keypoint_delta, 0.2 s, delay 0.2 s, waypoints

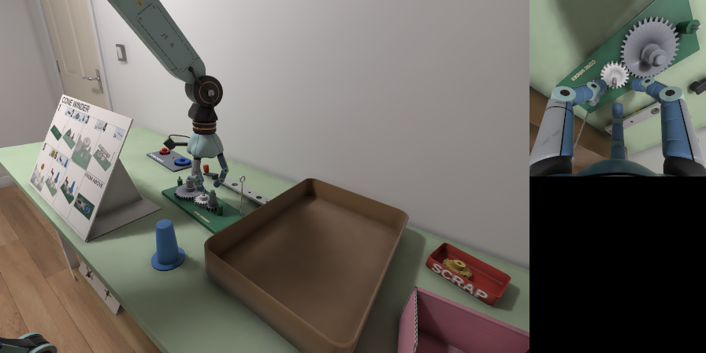R -144 322 610, 0 100 0, 31 0 95, 41, tips 0 -27 147, 26 15 147, -25 14 147. Base. Camera 403, 3 43 90, 100 -8 0

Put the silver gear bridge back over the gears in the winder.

R559494549490499509510500490t500500499i498499499m500500500 B500500500
